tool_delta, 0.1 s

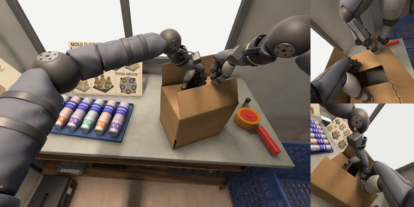R 202 295 392, -2 100 9, -37 -9 93, 0, tips 15 41 124, 21 51 126, 5 49 124, -13 51 122, -28 53 109. L 153 379 457, 7 99 -14, -86 -1 -51, 90, tips 15 5 124, 21 -100 125, 4 -99 125, -13 -100 122, -28 -98 105. Base. Head 4 46. Camera 1389, 0 72 70, 100 0 0

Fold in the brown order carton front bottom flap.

R499512517488501500500t501504499i499497499m500500501r500500500l500500500 L497500504499501500498t499498500m500501500r500500500l500501500 B500500500
